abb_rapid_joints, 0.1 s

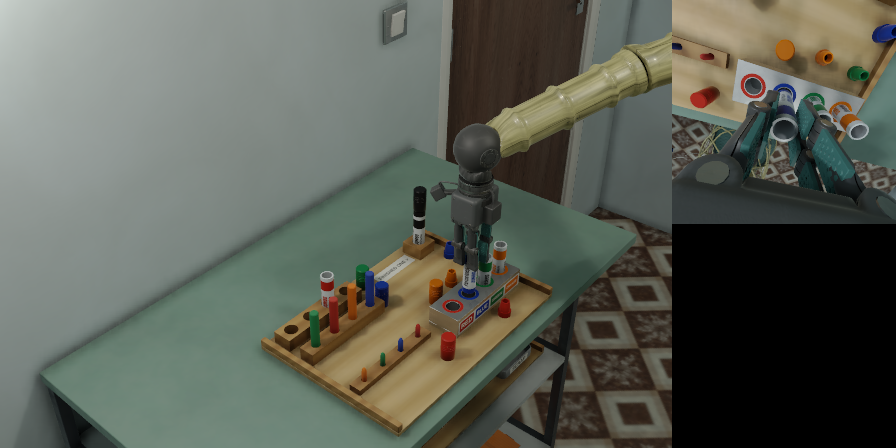R joints 110 45 64 110 100 75 -117, 699 -177 148, -1 0 -100, -4 -100 0, 22. Torso joints 653. Camera 42 979 1105, 54 -63 -56, -77 -64 -3
MoveAbsJ [110.4,44.7,63.7,110.3,100.1,74.8,-116.6], vmax, fine, tool0;
g_MoveTo 22.3;
Set_torso [652.9];

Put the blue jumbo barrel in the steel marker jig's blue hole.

MoveAbsJ [110.2,44.5,63.5,110.3,99.6,74.5,-116.3], vmax, fine, tool0;
g_MoveTo 17.6;
